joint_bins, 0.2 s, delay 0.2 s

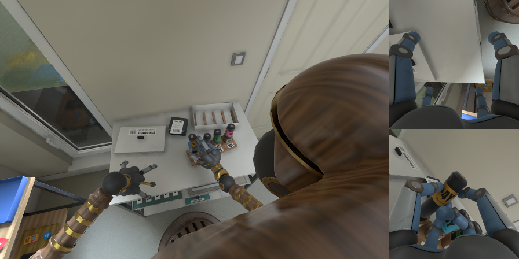R joints -15 -43 12 109 32 25 64, 463 -336 190, 99 -11 0, -11 -99 8, 4, tips 0 -49 181, 23 2 179, 0 -26 114, -23 2 179. L joints 64 41 -122 125 20 -84 74, 476 50 152, 30 -15 -94, -95 -7 -30, 195, tips 0 110 179, 110 0 179, 0 -110 179, -110 0 179. Torso joints 568. Base. Camera 90 -42 1000, 46 -33 -83, -58 -81 0

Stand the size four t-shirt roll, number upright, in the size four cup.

124 132 129 117 127 135 131 0 128 128 128 128 128 128 128 128 128 128 128 128 128 128 128 128 128 128 128 255 128 128 128 128 128 128 128 128 128 128 128 128 128 128 128 128
